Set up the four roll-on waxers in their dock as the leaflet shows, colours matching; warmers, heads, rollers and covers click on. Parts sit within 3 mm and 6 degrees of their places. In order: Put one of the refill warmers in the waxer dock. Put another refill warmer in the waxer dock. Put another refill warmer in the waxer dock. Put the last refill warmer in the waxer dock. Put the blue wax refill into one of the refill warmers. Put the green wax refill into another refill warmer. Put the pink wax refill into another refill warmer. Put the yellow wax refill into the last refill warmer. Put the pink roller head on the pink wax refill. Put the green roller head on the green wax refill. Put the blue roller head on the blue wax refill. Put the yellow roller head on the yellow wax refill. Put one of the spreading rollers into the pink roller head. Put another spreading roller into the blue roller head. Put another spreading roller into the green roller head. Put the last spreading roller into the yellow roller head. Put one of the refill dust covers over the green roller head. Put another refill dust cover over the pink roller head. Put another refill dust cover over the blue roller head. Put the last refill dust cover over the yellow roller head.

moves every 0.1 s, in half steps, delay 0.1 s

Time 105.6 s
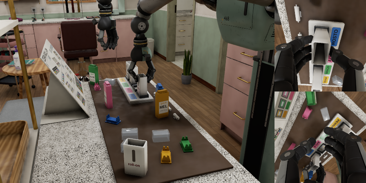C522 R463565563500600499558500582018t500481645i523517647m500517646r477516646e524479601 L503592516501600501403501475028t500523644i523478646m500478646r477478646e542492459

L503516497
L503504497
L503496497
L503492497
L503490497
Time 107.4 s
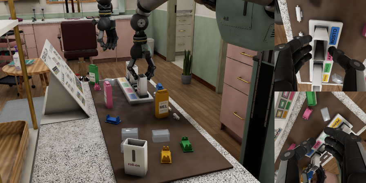C522 R462565563500600499558500582018t500481645i523517647m500517646r477516646e524479601 L503587516502600500403502475037t500528644i523473647m500473647r477473647e542490458

L502422499
L502434499
L502450499e513468507
L502464499e513470507
L503482497e508482508
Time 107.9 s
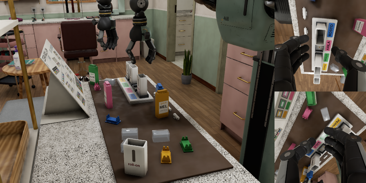C522 R462565563500600499558500582018t500481645i523517647m500517646r477516646e524479601 L503568516502600501403502475048t500534645i523468647m500468647r477468647e547477458

Le502496507
L502498499
hold
B500499500
B500491500
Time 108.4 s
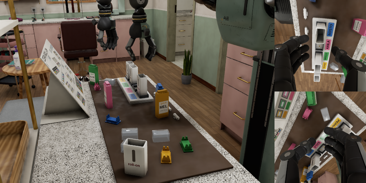C522 R462565563500600499558500582018t500481645i523517647m500517646r477516646e524479601 L503567516502600501403502476048t500534645i523468647m500468647r477468647e547476459

B500478500
B501466500
B501460499
B501463498
B500475499
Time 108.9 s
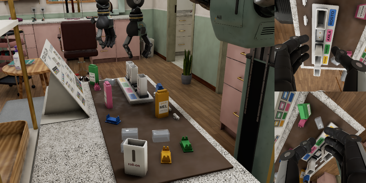C522 R458565578500600499558500581018t500481645i523517647m500517646r477516646e521479613 L498567531502600501403502476048t500534645i523468647m500468647r477468647e543476471

hold
hold
hold
hold
hold
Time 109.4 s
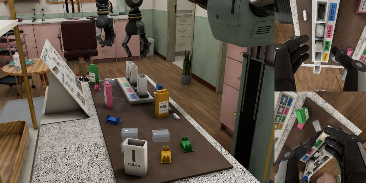C522 R457565580500600500558500582018t500481645i523517647m500517646r477516646e519479619 L498566533502600501403502476048t500534645i523468647m500468647r477468647e542476476

hold
hold
hold
hold
hold
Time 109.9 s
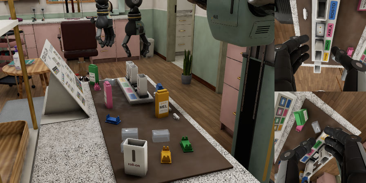C522 R457565582500600499558500581018t500481645i523517647m500517646r477516646e519479620 L497567535502600501403502476048t500534645i523468647m500468647r477468647e542476477

Rt500499501i500502501m500501501r500502501
Rt500489504i500514503m500511503r500514503
Rt500472506i500538504m500530505r500539504
Rt500456503i500564494m500546502r500564494
Rt500453497i500569481m500545497r500570481
